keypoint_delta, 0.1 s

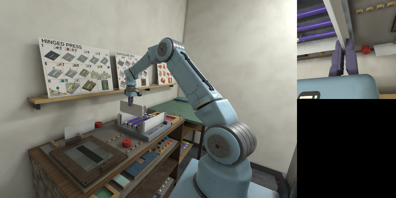R -106 227 847, 0 100 0, -57 0 -82, 5. Base. Camera 1254, 1 21 98, 100 -6 0

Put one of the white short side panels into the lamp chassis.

R500502500497500496502500504 B500500500
